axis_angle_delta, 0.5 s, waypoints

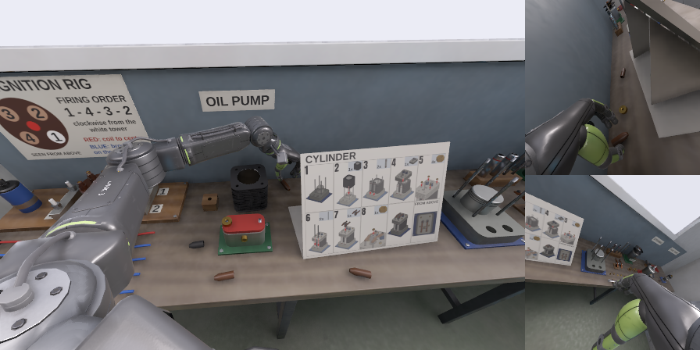R 364 -471 371, 0 0 -100, 100 0 0, 96, tips 15 -12 123, 21 106 124, 4 106 125, -13 107 122, -28 104 102. L 597 206 97, 2 3 -100, -81 58 0, 36, tips 15 -21 124, 24 -72 125, 7 -73 125, -10 -40 66, -21 -39 60. Base. Head 28 42. Camera 96 38 573, 66 35 -67, 47 -89 0

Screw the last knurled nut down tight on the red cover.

right position: 0.0 0.0 0.0
left position: 5.6 -4.2 -5.2; rotation: 0.09 -0.11 -0.99 17.3; gripper: 3.7; thumb: 0.0 0.1 0.0; index: 0.0 0.0 0.0; middle: 0.0 0.0 0.0; ring: 0.0 0.0 0.0; little: 0.0 0.0 0.0
base: 0.0 0.0 0.0
